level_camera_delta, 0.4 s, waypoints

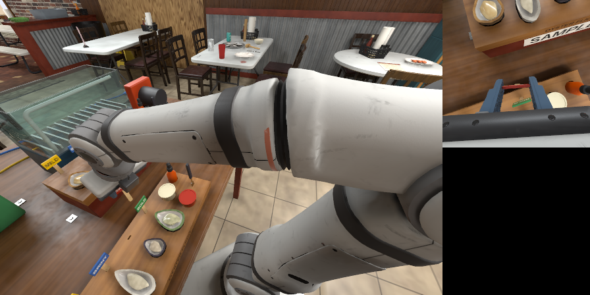R -253 362 248, -37 90 24, 53 0 85, 39. Base. Camera 498, 0 68 74, 100 0 0

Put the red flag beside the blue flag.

R508520424499473499498 B500500500
